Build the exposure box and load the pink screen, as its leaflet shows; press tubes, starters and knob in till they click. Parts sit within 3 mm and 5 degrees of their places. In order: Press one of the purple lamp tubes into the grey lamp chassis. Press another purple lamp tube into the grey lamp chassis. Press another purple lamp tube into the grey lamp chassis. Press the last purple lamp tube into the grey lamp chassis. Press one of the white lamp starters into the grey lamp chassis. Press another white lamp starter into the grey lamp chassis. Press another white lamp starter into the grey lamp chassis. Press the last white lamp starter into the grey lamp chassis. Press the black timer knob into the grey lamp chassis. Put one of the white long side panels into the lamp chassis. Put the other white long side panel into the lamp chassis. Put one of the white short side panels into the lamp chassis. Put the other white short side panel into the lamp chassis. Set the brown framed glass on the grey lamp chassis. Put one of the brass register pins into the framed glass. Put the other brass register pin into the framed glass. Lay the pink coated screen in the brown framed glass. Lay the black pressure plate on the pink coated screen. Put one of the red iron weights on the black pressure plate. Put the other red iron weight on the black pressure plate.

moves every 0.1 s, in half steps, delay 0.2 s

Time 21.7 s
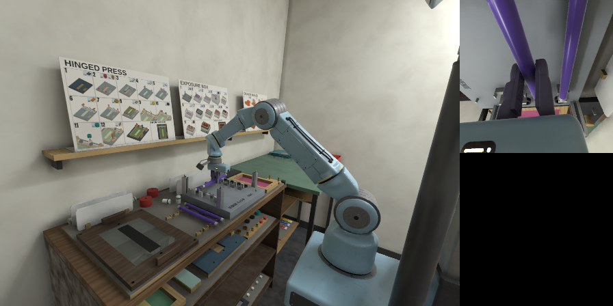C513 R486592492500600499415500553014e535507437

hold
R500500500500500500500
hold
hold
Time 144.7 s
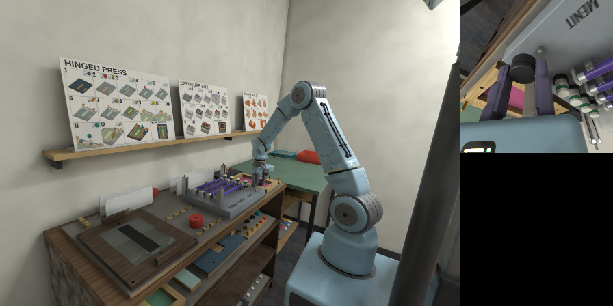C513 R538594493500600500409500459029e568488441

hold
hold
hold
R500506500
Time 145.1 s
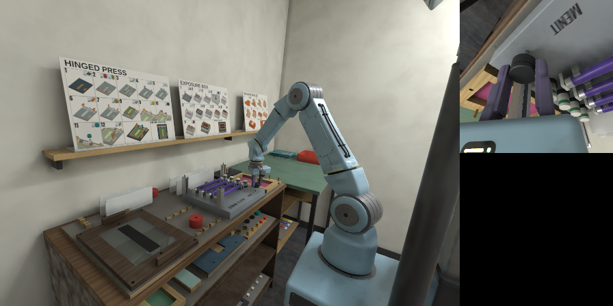C513 R536595492500600500409500458029e567489442

R500514500
R500520500
R500520500
R498516499
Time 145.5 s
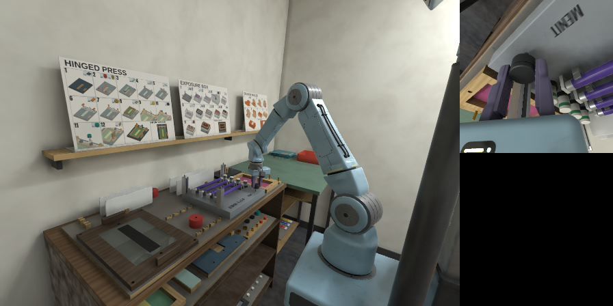C513 R536598492500600500409500458029e566490443

R500512500
hold
hold
R500500500
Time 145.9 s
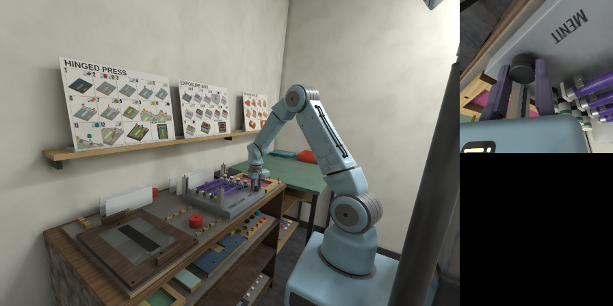C513 R536600492500600500409500458029e565491444

hold
R500502500
R500508500
R500516500
R500516500
R500518500499498502500
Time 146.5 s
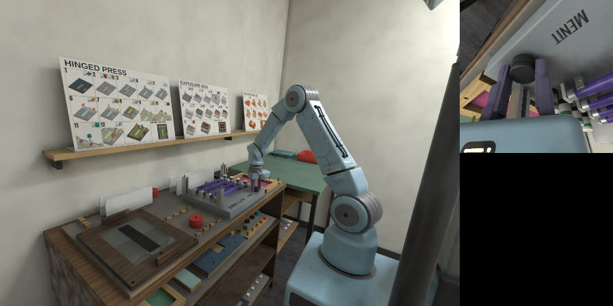C513 R536601492500600500409500458029e565491445

hold
hold
R500510500
R500502500
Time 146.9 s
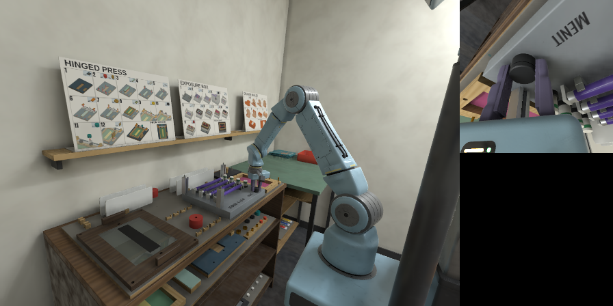C513 R536601492500600501409500458029e565492445

R500500500
R500496500
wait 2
R500498500500500500510
R500498500500500500508
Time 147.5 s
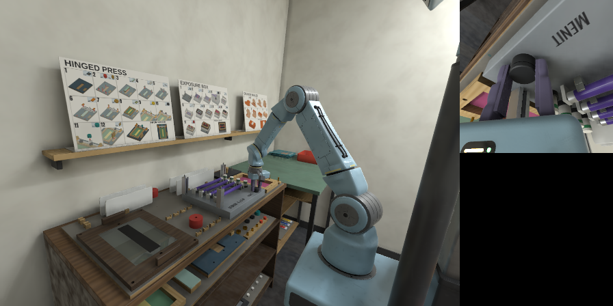C513 R536601492500600500409500458028e565491445

hold
hold
hold
hold
hold
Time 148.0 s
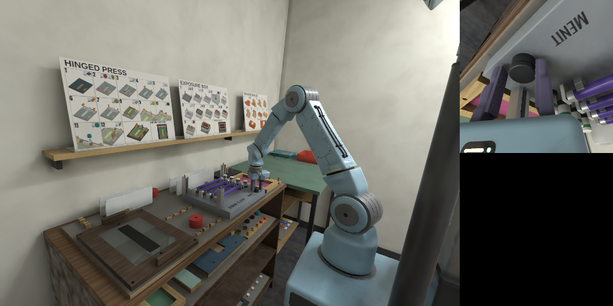C513 R536601492500600500409500458037e565491444

R501496498
R500490496
R500480491
R500472488
R500472491
R499480493
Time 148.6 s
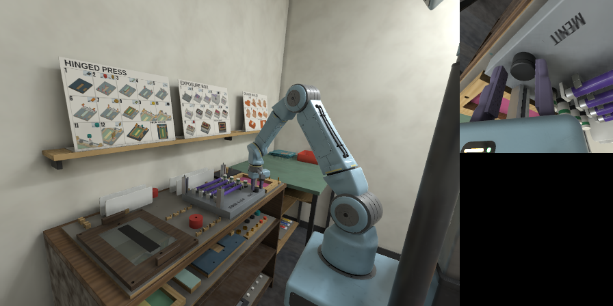C513 R536598491500600500409500458037e566489442

R500488496
hold
hold
hold
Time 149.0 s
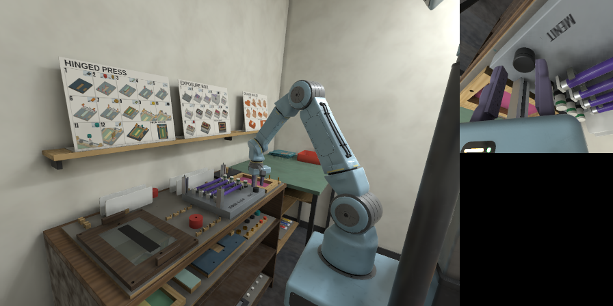C513 R536594489500600500409500458037e568487439

R500496500
R500484500e503484502
R500466500e503466502
R500454500e503456499
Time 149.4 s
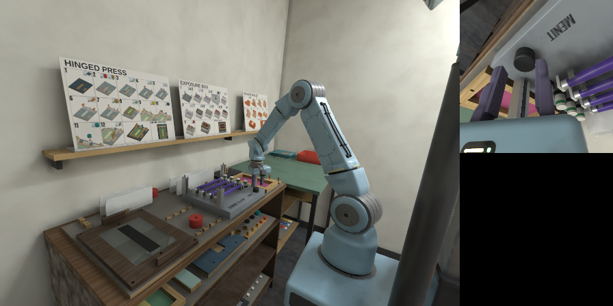C513 R536593489500600500409500458037e568486439

R498448499e505454496
R500454500e501458498
R500458500e500460500
R500460500e500460500
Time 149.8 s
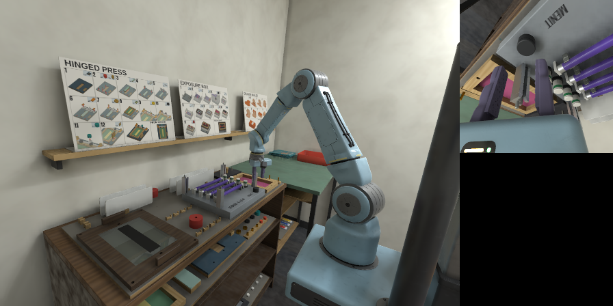C513 R536582489500600500409500458037e569476439

R500462500e499460502
R500470500e497462505
R500484500e496474507
Re498490503
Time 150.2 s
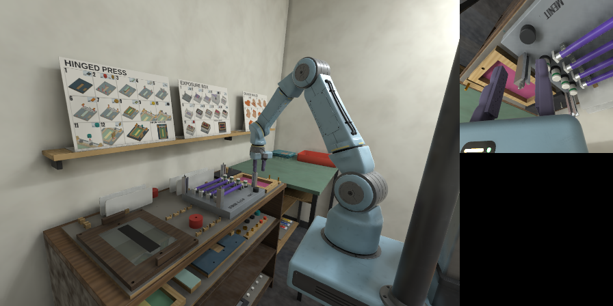C513 R536574489500600500409500458037e568468439

R500500500
hold
hold
R497500501500498500500
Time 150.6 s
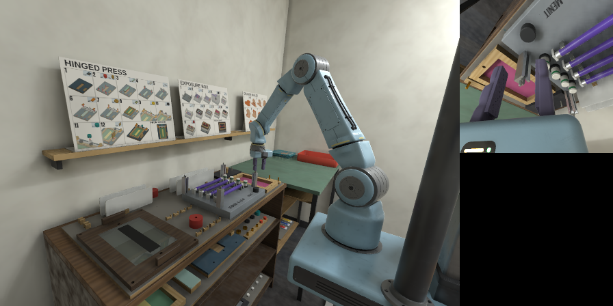C513 R536573489500600500409500458037e568467440

R485502503500488500500
R468504508501472503500
R444508515503450504500
R423512519503434502480
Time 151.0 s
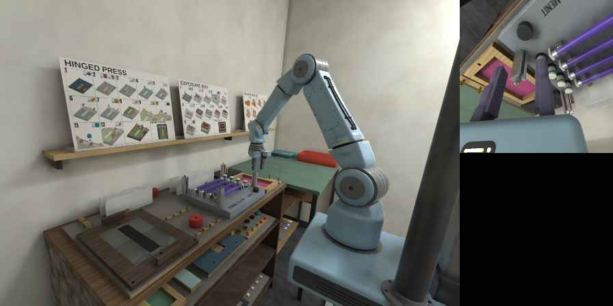C513 R533574490499600500415499448037e567468441

R409516520503424502500
R403516522505418503500
R408514522507418504500
R406514521508416502500
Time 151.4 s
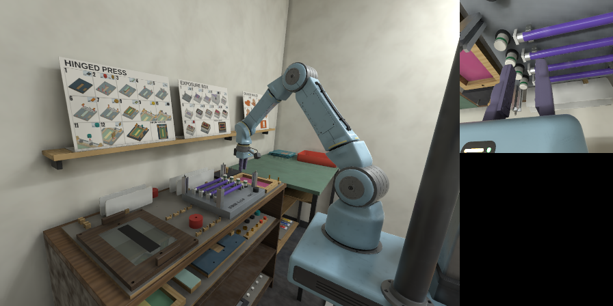C513 R514577495497600502455500410017e560475449

R403514522508416502500
R401516522508416502500
R405516523509418500500
R405514523509418500500
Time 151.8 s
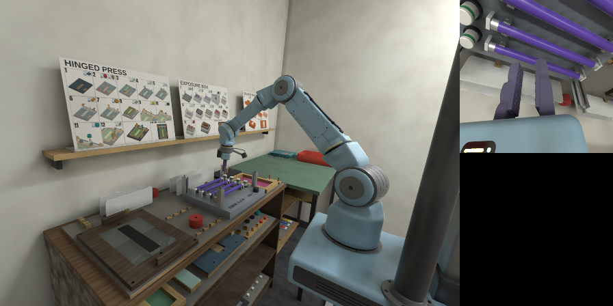C513 R493580499493600505518506402017e552487457

R408514522511420501500
R416514520511426501500
R438510513507446499500
R461506508504468500500
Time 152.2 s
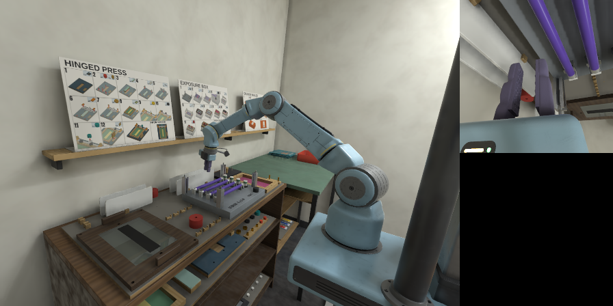C513 R473583504490599507570512430017e542502462

R479502504503484502500
R491500504502492501500
R497502501
hold
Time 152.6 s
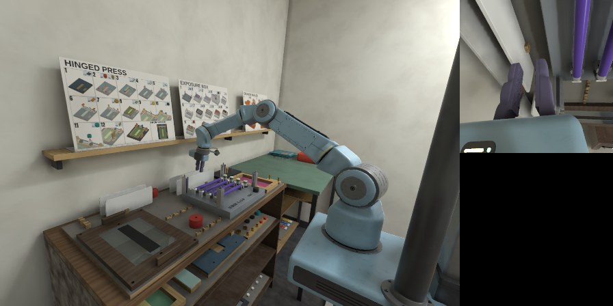C513 R467583505489599507581513443017e539507463

hold
hold
R496504511
R494510524
R489520537
